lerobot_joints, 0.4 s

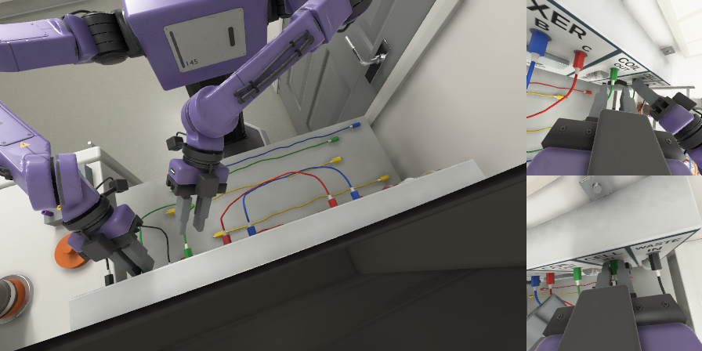R joints 143 53 43 100 87 55 -150, 620 -273 256, 63 16 -76, 0 -98 -21, 14. L joints 125 4 69 82 76 45 -90, 580 -164 280, 62 -49 -61, -4 -80 60, 25. Torso joints 735. Base. Camera 717 -67 776, -34 13 -93, 34 94 0
{"right_j1.pos": 142.6, "right_j2.pos": 53.4, "right_j3.pos": 43.2, "right_j4.pos": 100.2, "right_j5.pos": 86.8, "right_j6.pos": 55.0, "right_j7.pos": -149.9, "right_grip.pos": 15, "left_j1.pos": 124.6, "left_j2.pos": 3.9, "left_j3.pos": 69.3, "left_j4.pos": 82.5, "left_j5.pos": 76.1, "left_j6.pos": 45.4, "left_j7.pos": -90.0, "left_grip.pos": 27, "t1.pos": 734.8, "forward.pos": 0.0, "left.pos": 0.0, "turn_left.pos": 0.0}

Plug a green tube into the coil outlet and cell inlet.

{"right_j1.pos": 144.4, "right_j2.pos": 54.6, "right_j3.pos": 42.8, "right_j4.pos": 102.3, "right_j5.pos": 85.8, "right_j6.pos": 55.9, "right_j7.pos": -149.1, "right_grip.pos": 9, "left_j1.pos": 124.6, "left_j2.pos": 4.0, "left_j3.pos": 69.3, "left_j4.pos": 82.5, "left_j5.pos": 76.1, "left_j6.pos": 45.4, "left_j7.pos": -90.1, "left_grip.pos": 27, "t1.pos": 734.8, "forward.pos": 0.4, "left.pos": 0.0, "turn_left.pos": 0.1}
